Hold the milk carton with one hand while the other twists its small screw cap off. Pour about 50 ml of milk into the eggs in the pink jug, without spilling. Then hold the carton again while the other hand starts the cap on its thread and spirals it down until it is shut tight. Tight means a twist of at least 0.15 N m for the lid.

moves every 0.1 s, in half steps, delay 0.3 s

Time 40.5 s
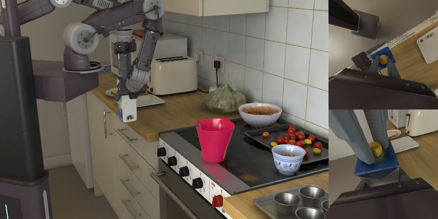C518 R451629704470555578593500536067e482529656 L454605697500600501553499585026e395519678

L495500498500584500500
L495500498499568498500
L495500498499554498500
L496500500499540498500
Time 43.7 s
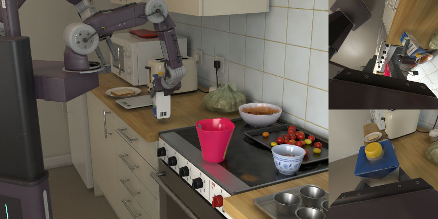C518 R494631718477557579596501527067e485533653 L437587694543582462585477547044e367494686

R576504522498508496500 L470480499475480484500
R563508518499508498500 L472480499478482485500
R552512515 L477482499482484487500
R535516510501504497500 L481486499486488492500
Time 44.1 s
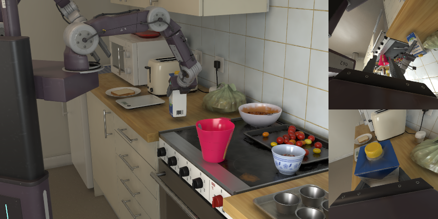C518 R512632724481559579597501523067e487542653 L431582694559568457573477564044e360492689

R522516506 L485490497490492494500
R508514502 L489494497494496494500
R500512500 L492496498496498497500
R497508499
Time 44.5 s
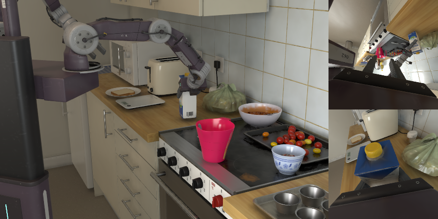C518 R520636726484559579598500520067e488553653 L427580695568559456565479573044e356491690

hold
hold
hold
hold
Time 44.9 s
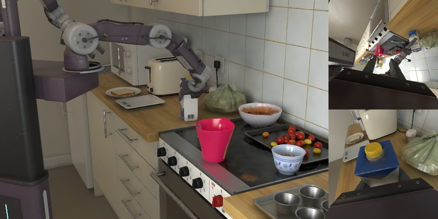C518 R521638727484559579598500520067e488556653 L427579695569557456564480574044e356491690

L496498497
hold
hold
R497500499500500500538
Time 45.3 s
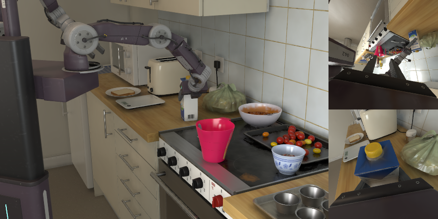C518 R521638727484559579598500520067e488556653 L427579694569557456564480574044e356491690

hold
hold
R496498500
R496496497
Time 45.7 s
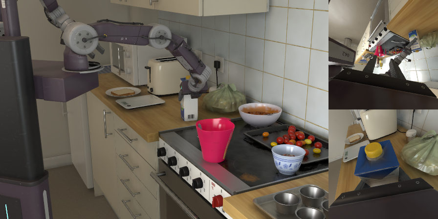C518 R521638726484559579598500520084e488556653 L426579694569557456564480574044e356491690

R498492492
R499488487 L496498497
R501482477
R502474467
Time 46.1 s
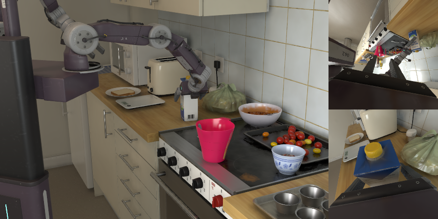C518 R521638726484559579598500520105e488555653 L427579694569557456564480574044e356491690

R506464453
R508456443
R508446436
R509438433
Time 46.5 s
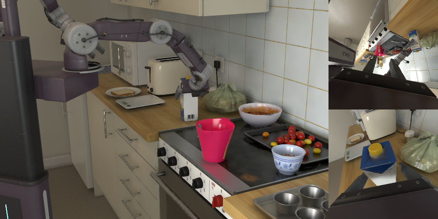C518 R522633719484559579598500520105e489549649 L427579694569557456564480574044e356491690

R507436439
R505440447
R503448460
R502458471
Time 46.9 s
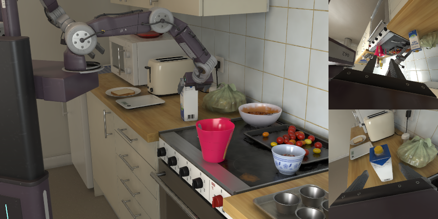C518 R525621706485559580598499519105e490537641 L427579694569557456564480574044e356491690

R501472481
R500482491
R497490495
R496494497
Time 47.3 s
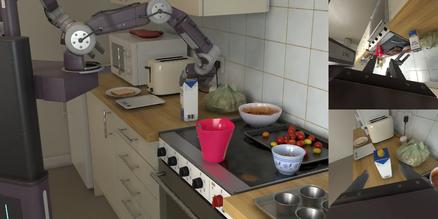C518 R526612699484559579598500520105e489530636 L427579694569557456564480574044e356492690

hold
hold
hold
R497498499
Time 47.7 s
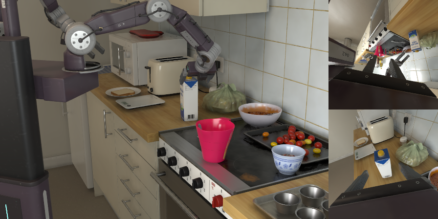C518 R526611699484559579598500520105e489530636 L427579694569557456564480574044e356491690

hold
hold
hold
hold
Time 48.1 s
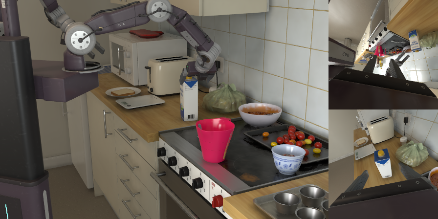C518 R526611699484559579598500520105e489530636 L427579694569557456564480574044e356491690

hold
hold
hold
hold
